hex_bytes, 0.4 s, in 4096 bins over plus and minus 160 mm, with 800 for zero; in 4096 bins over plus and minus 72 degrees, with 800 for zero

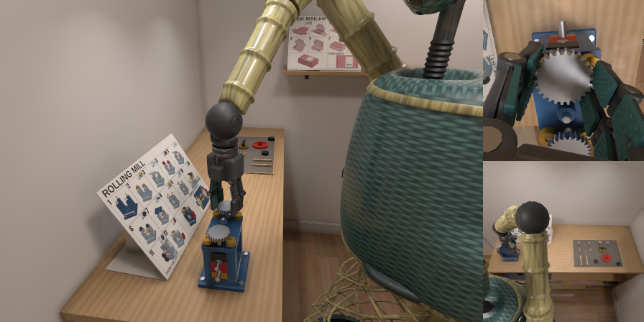R -45 432 627, -1 100 0, 88 1 -48, 49. Base. Camera 624, -1 44 90, 100 1 0

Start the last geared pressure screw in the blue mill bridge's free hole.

8057F78007F67FC7FD78F800800800
